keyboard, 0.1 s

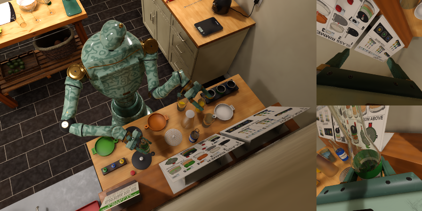R -71 1236 318, 86 35 -38, -41 0 -91, 57. L 267 1051 535, 74 38 -56, 51 24 83, 110. Base. Camera 1444, 0 90 44, 100 0 0

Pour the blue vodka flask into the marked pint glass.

R> x10 L> a26 f7 s30 i9 e8 l6
